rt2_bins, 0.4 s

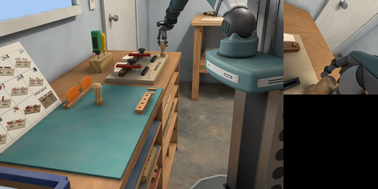R 94 -726 904, 0 -4 -100, 1 -100 4, 4, tips -2 34 124, 32 63 126, 6 44 70. Base. Camera 671 857 1284, -24 -89 -39, -96 27 -3

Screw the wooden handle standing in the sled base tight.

0 128 128 128 128 128 128 255 134 127 127 125 127 126 128 128 128 128 128 128
